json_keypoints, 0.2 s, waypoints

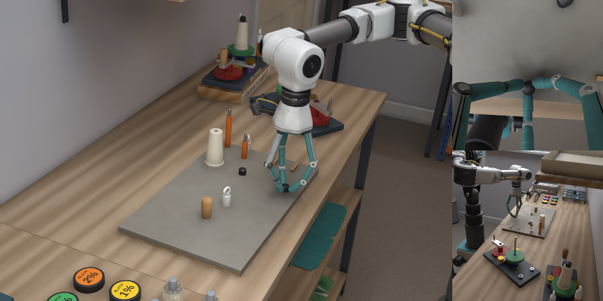R 425 -169 40, 0 0 -100, -41 -91 0, 13, tips 0 -11 199, 11 7 199, -12 7 199. Base. Camera 60 949 746, 37 -80 -47, -89 -44 6
{"arm": {"points": [425.5, -169.0, 159.6, 432.0, -154.1, 39.6, 418.7, -184.0, 39.6], "thumb": [0.0, -11.4, 198.8], "index": [11.5, 6.8, 199.2], "middle": [-11.5, 7.1, 199.5]}, "base": [0.0, 0.0, 0.000]}

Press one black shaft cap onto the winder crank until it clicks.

{"arm": {"points": [436.5, -230.0, 180.4, 440.5, -221.0, 60.4, 432.4, -239.3, 60.5], "thumb": [0.0, -3.9, 196.5], "index": [0.4, 0.3, 195.1], "middle": [-1.7, 2.4, 196.3]}, "base": [0.0, -0.1, 0.000]}
